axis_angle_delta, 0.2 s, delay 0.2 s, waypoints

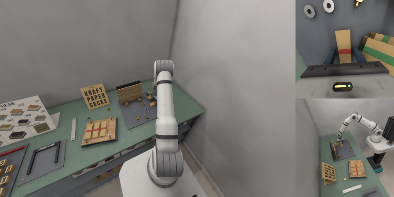R 592 -245 883, -1 0 -100, 100 5 -1, 58. Base. Camera -2 116 1644, 64 -29 -71, -42 -91 0

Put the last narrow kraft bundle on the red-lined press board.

position: 0.0 0.0 0.0; rotation: -0.18 -0.75 -0.63 0.4; gripper: 3.3
base: 0.0 0.0 0.0
